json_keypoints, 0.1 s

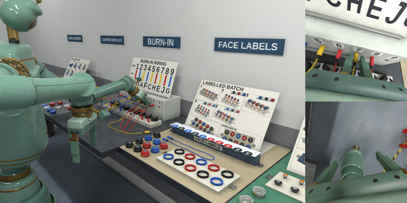R 284 -369 157, -1 0 -100, -54 -84 0, 110. L 721 270 94, 66 24 -71, 35 -94 0, 21. Base. Camera 228 -1131 528, 34 90 -28, 93 -36 -1
{"right": {"points": [285.0, -369.9, 277.1, 318.9, -314.5, 157.0, 249.1, -424.2, 157.1]}, "left": {"points": [640.8, 240.4, 179.0, 727.7, 250.8, 94.4, 713.4, 288.8, 94.2]}, "base": [0.0, 0.0, 0.000]}

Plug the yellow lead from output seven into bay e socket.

{"right": {"points": [285.1, -369.7, 277.0, 318.9, -314.3, 157.0, 249.1, -424.0, 157.1]}, "left": {"points": [639.0, 239.9, 180.7, 725.7, 250.2, 96.0, 711.5, 288.2, 95.8]}}
